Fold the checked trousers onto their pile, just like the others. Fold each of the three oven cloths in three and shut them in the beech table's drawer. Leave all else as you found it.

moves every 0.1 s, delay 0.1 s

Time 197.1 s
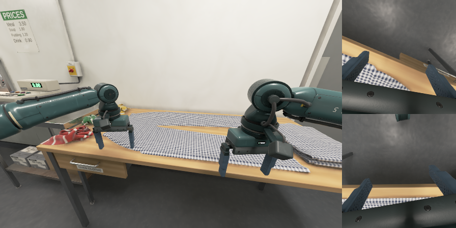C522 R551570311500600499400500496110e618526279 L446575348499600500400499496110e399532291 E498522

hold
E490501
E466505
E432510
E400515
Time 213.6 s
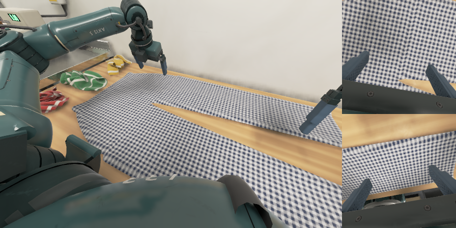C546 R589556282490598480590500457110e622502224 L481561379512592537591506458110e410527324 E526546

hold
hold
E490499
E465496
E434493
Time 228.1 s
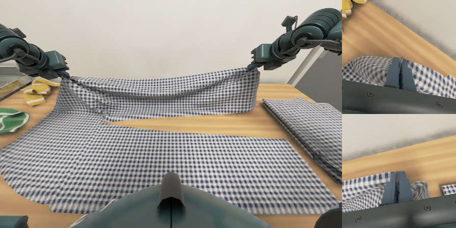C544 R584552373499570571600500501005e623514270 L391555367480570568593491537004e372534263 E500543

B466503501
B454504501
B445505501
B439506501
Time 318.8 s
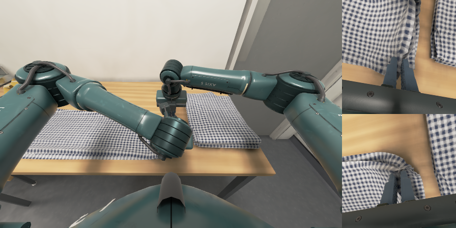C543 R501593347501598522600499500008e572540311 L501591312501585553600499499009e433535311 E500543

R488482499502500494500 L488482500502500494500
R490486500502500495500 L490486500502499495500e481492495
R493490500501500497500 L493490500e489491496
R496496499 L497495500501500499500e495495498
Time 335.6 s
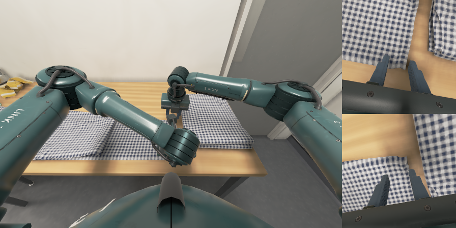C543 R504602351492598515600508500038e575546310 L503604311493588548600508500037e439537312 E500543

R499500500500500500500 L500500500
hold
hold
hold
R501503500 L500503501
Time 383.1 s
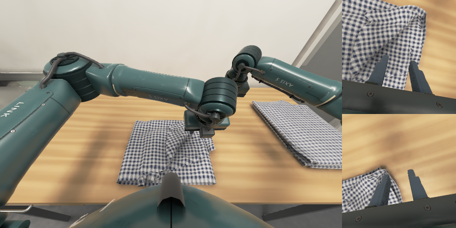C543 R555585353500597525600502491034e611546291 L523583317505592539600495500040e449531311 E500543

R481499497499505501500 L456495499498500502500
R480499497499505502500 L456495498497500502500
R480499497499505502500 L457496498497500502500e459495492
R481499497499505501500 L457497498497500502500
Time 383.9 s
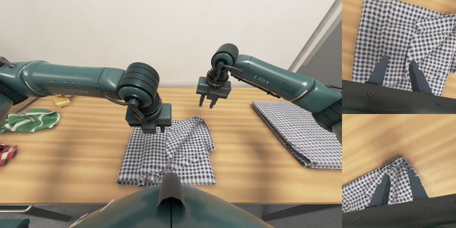C543 R538584351500598521597505477034e601546299 L486579315502595532600498500040e412530305 E500543

R480500496498505501500 L457499497
R480500496498505501500 L457500497498500501500
R480501495498505501500 L457500497497500501500
R479502494498505500500 L457500497
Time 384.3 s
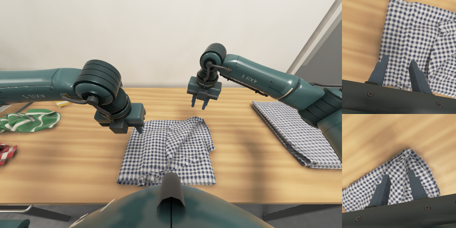C543 R530584349500598519595506469034e595546303 L467579314500596529600500500040e394532294 E500543

R479504494498505500500 L457500497498500500500
R479505495498505500500 L457501497498499500500e467504458
R480506495498505500500 L458501497498499500500e473503458
R479506494498505500500 L458501497498500500500e476503456
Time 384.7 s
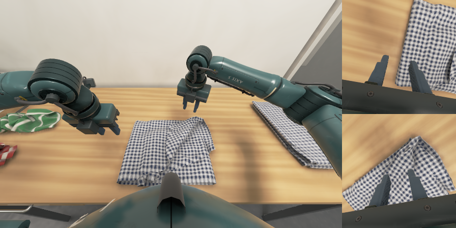C543 R521586347501599516592505462034e587547306 L448579313500597526600500501040e379535277 E500543

R479507494499505499500 L457501497498500500500
R478508494499505499500 L457501497498500500500
R478509494498505500500 L458502496498500500500
R478509493498505500500 L457503496498500501500
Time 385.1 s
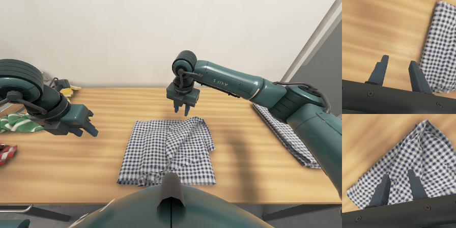C543 R512589344503599514589503455034e579548309 L430580311500597523600500500040e370537258 E500543

R478509493498505500500 L457503497498500501500
R479509494498505500500 L459503497498500500500
R483508495499504500500 L467502497498500500500
R488505496499503500500 L478501498
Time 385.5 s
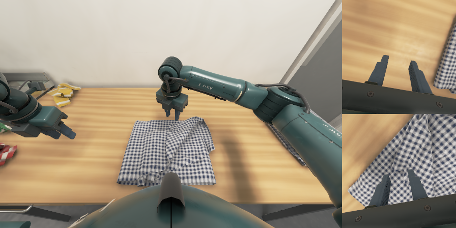C543 R502593341505599511585502448034e570550311 L412581309500598520600500500040e367539241 E500543

L489501499
R498501500
hold
hold
R501504500
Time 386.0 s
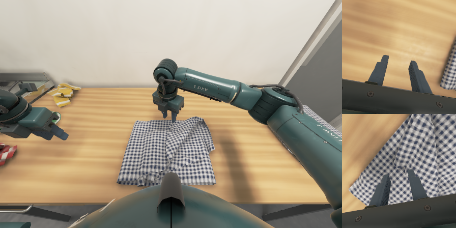C543 R500594341505599510584501446034e567551311 L407581309500598520600500500040e366539237 E500543

R501507501
R502511502
R502514503
R502515503
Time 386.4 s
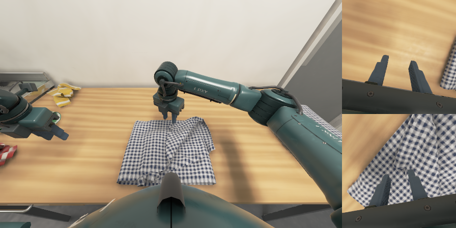C543 R501597341505599510585501447034e568552311 L407581309499598520600500500040e366539237 E500543

R502515503
R502515502
R501514502
R501511502
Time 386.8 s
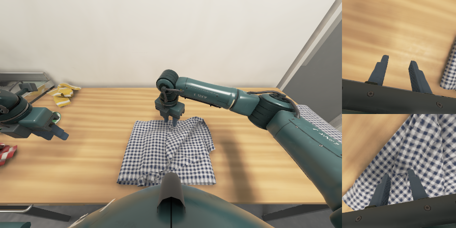C543 R501603342505599510584501447034e568555310 L407581309499598520600500500040e366539237 E500543

R501508501
R501504501
hold
hold
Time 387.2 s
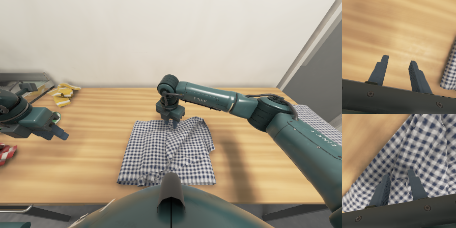C543 R502607343505599510585501447034e568557310 L407581309499598520600500500040e366539237 E500543

hold
R500501500
R500502500
R500504500
R500504500
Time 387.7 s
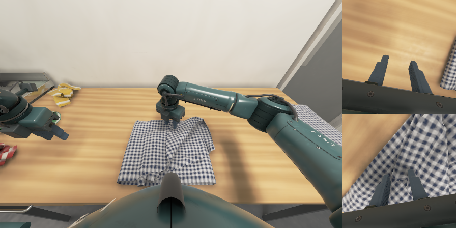C543 R502607343505599510585501447034e569557310 L407581309499598520600500500040e366539237 E500543

R500504500
R500504500
R500504500
R500503500
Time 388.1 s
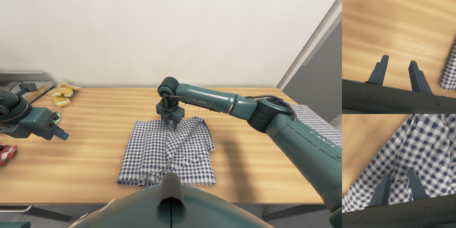C543 R502609343505599510585501447034e568558310 L407581309499598520600500500040e366539237 E500543

R500503500
R500504500
R500504500
R500504500
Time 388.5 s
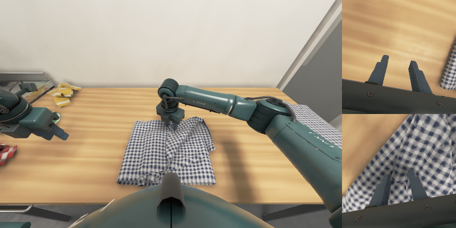C543 R502611343505599510585501447034e568558309 L407581309499598520600500500040e366539237 E500543

R499504500
R500504500
R500504500
R500504501
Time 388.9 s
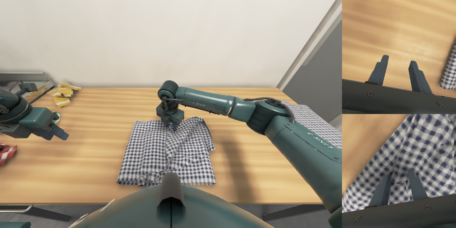C543 R502612343505599510585501447034e568559309 L407581309499598520600500500040e366539237 E500543

R500504501
R500500500
hold
hold
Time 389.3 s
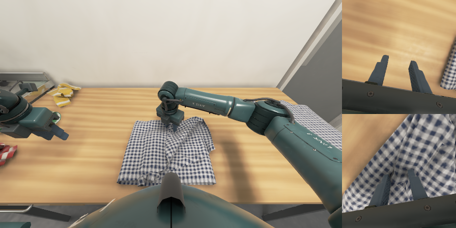C543 R502612343505599510585501447034e568560309 L407581309499598520600500500040e366539237 E500543

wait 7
R500501500500500500493
R499501501
R498501502500500500490
R497501502
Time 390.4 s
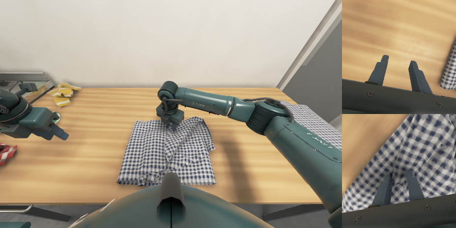C543 R502613343505599510584501447024e568559309 L407581309499598520600500500040e366539237 E500543

R497501502501500500492
R497501502
R497500502500500500492
R496500502500500500492
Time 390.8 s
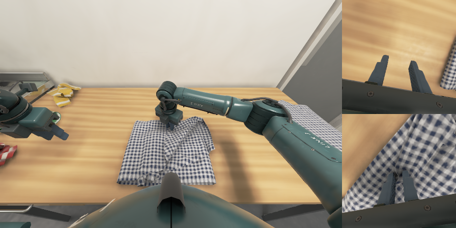C543 R500613344505599510585501447011e567559309 L407581309499598520600500500040e366539237 E500543

R496501502
R497501502500500501495
hold
R500501500
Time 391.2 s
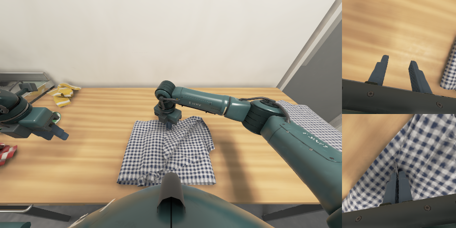C543 R499613345505599510584502446003e565559310 L407581309499598520600500500040e366539237 E500543

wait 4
R499501500
hold
hold
R500501500
hold
R500500500
R500496500
R500491500
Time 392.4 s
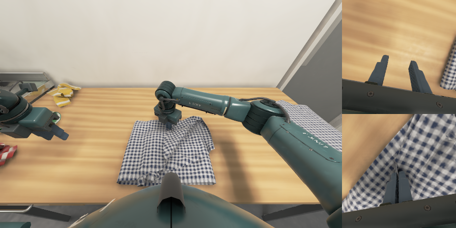C543 R499613345504599510584502446002e565559309 L407581309499598520600500500040e366539237 E500543

R501486499
R503481498500499499500
R504480498
R505481498
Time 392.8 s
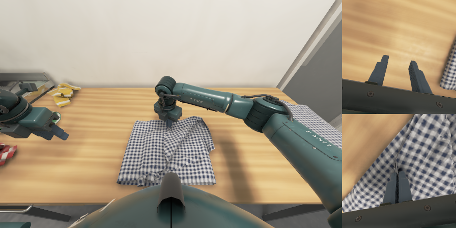C543 R500607344505599510585502447002e566557310 L407581309499598520600500500040e366539237 E500543

R506483497500499501500
R506484496500498502500
R507485495501498503500
R509486494501498503500
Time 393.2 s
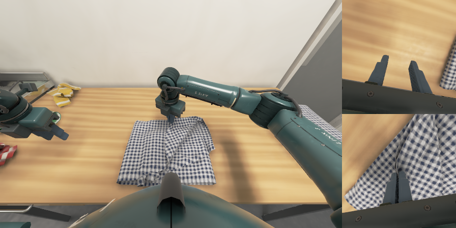C543 R502600343503599511586503448002e569554310 L407581309499598520600500500040e366539237 E500543

R511486493501497503500
R512487493501497503500
R513488492501497503500
R515488490501497503500
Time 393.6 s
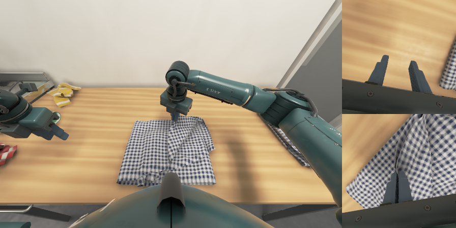C543 R506594340498599513587508452002e577552309 L407581309500598520600500500040e366539237 E500543

R517489489502497504500
R517490489501497504500
R514494490501497502500
R511496492501498501500
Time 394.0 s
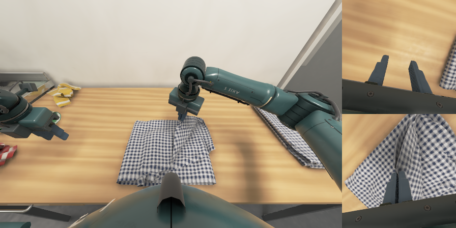C543 R513589335492599514589514456002e587552306 L407581309500598520600500500040e366539237 E500543

R506498496500499501500
hold
hold
R500500500
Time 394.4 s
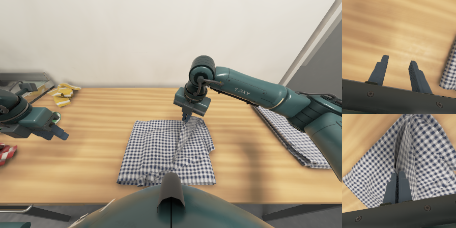C543 R516588333490598515589515458002e591552304 L407581309499598520600500500040e366539237 E500543

hold
hold
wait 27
R503500497501500501500
R507500494501500502500
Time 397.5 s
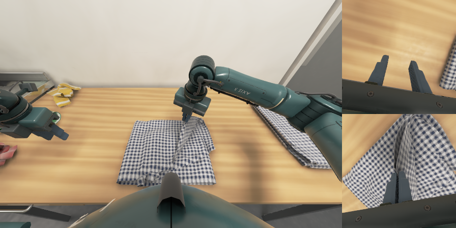C543 R516588333490598515589515458002e591552304 L407581309499598520600500500040e366539237 E500543

R510501491502500504500
R512502490502500505500
R512503490502501505500
R513503490502501504500
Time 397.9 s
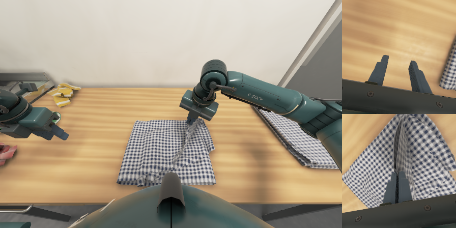C543 R521589329485597517588521458002e597553300 L407581309500598520600500500040e366539237 E500543

R512503490503500504500
R512504490503500505500
R512505490502501505500
R512506491502501505500
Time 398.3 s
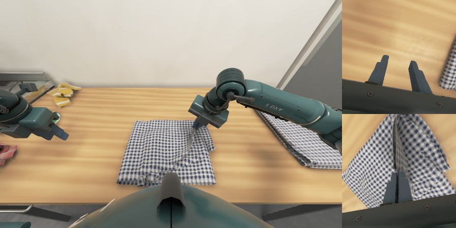C543 R526590325478595521586529458002e606556294 L407581309500598520600500500040e366539237 E500543

R511506492502500504500
R511506492502500504500
R511506492502500504500
R511506492502501505500
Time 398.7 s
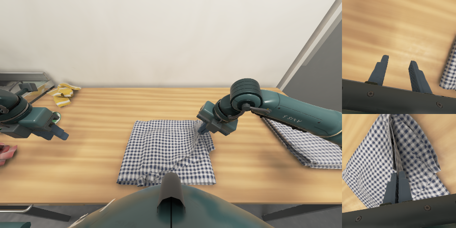C543 R530593321472593524584536458002e614557286 L407581309500598520600500500040e366539237 E500543

R511507492501501504500
R511509492501500504500
R510510493502500504500
R510511493502501504500
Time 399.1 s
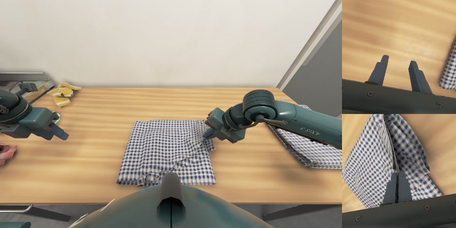C543 R535596318467591526581542458002e621558277 L407581309500598520600500500040e366539237 E500543

R510512493501501504500
R510513494501500504500
R509513494501500504500
R509513495501500504500
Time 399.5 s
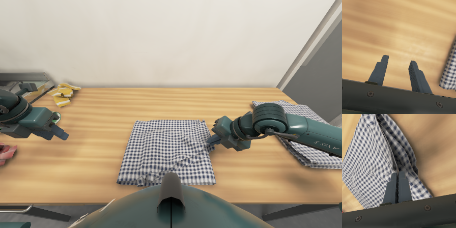C543 R539601315462588528578547459002e627558267 L407581309500598520600500500040e366539237 E500543

R508511496501500503500
R505508497
R502504498500501501500
hold
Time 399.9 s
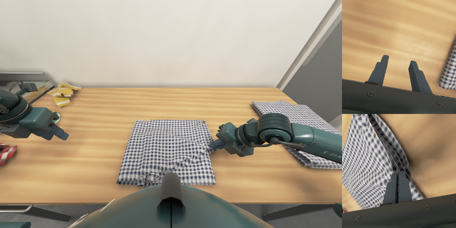C543 R542605313459586529576550459002e630557260 L407581309500598520600500500040e366539237 E500543

hold
R501501498
R502502496
R502503495500499500500
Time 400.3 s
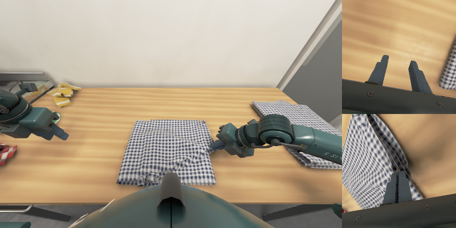C543 R542606313458586530575551458002e630557260 L407581309499598520600500500040e366539237 E500543

R502503495
hold
hold
hold
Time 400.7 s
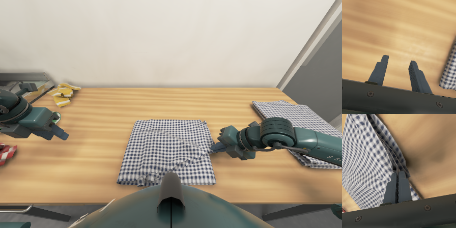C543 R543607311458586529576551459002e631556258 L407581309499598520600500500040e366539237 E500543

R502500499500500500523
R504500498
R505500498
R505500498
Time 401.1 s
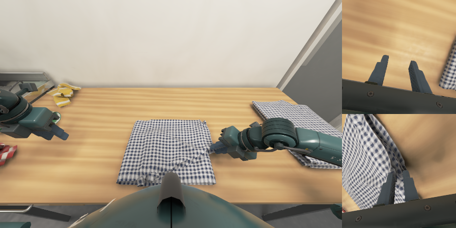C543 R544607311458586529576551459021e631555257 L407581309499598520600500500040e366539237 E500543

R505500498
R504500498
R503500499
hold
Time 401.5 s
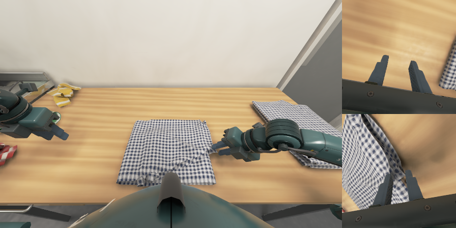C543 R546607310458586529576551459025e632554255 L407581309499598520600500500040e366539237 E500543

hold
hold
R501498500500500499500 L506501503
R502496501500499498500 L513502507
R502494502500498497500 L520503512
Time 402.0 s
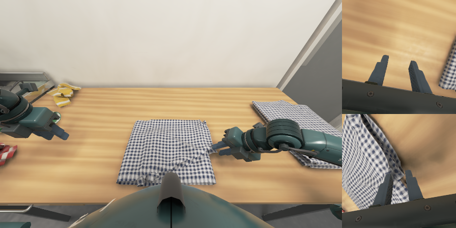C543 R546606310459586529576550459025e632553254 L408582310500598520600500500040e366539238 E500543

R503493502500498496500 L525504515
R504492501500498496500 L527504516
R504492501500498496500 L527504515
R504492502500497496500 L527504515
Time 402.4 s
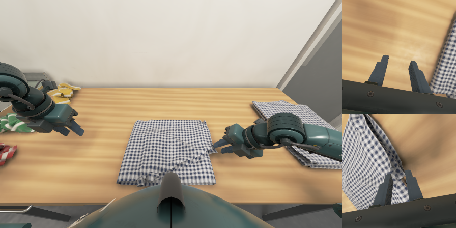C543 R547604310462588528580546461025e632553256 L418583315499598519600500500040e368539250 E500543

R504492502499497496500 L527505515
R505492502499498496500 L526504515
R504492502500498496500 L527504516
R504492502500498496500 L527504516
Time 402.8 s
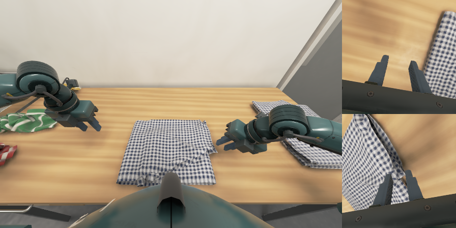C543 R549600311466591526584541464025e631552258 L430585322500598519600500500040e372539264 E500543

R504493501499498496500 L526504515e515497527
R503494501500498497500 L521503511
R502496501500499498500 L515501508
L507501504
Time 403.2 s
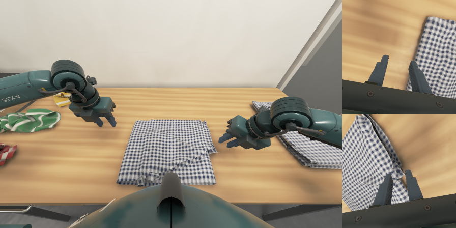C543 R551597312471592525587537467025e631552260 L441586328500598519600500500040e378538276 E500543

hold
R500500500
hold
hold
hold
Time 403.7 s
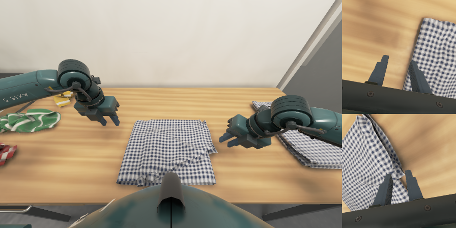C543 R551597312471593525587536467025e631552260 L442587329500598519600500500040e380538278 E500543

hold
L499500500
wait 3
R499497505500497497515
R498494510500494493500e493499520
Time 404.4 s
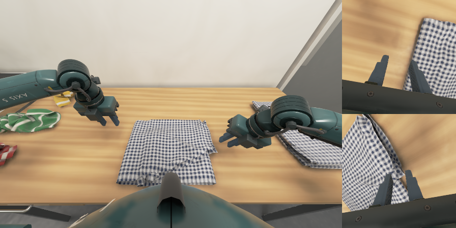C543 R551597312471593525587536467025e631552260 L442587329500598519600500500040e379538278 E500543

R496491515500491490500e488502529
R496490518500490488500e483503534
R496489520500489488500
R495488520500488488500
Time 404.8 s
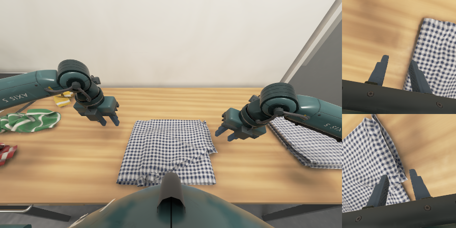C543 R550593318481596522595524478040e625553271 L442587329500598519600500500040e379538278 E500543

R495488520500488487500
R496489519500489488500
R496491516501491490500
R497494511501494493500
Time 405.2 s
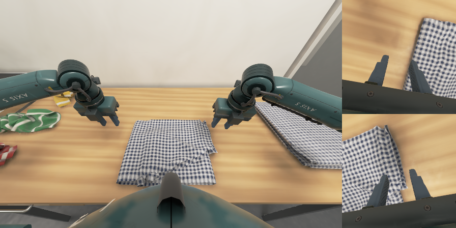C543 R548588326495598520600506495040e617551285 L442587329500598519600500500040e379538278 E500543

R499496505500497496500
hold
R500500500
hold
